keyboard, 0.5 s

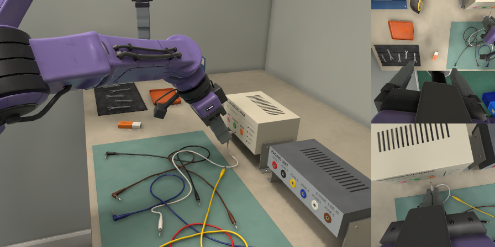R 85 343 648, 48 87 15, 30 0 -95, 6. L -103 145 833, 0 100 0, 11 0 -99, 94. Camera 400, 0 44 90, 100 0 0

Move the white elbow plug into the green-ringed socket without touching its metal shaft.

R> a3 w27 x6
